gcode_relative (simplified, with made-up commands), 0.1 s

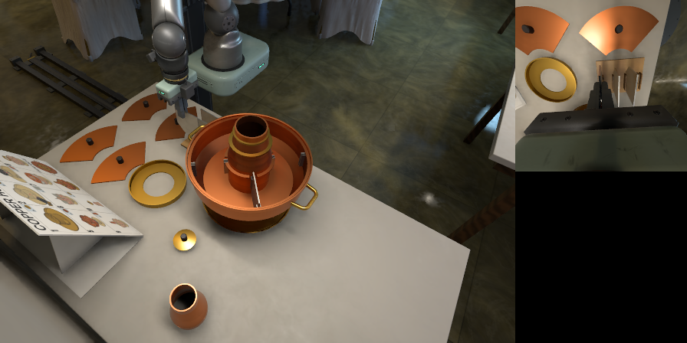R 170 -350 845, 0 0 -100, -2 100 0, 2. Base. Camera 709 -803 1456, -31 53 -79, 82 57 6

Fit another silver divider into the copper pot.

G91 G1 X-1.3 Y-2.1 Z23.3 A-0.1 B0.0 C1.9 S0.0
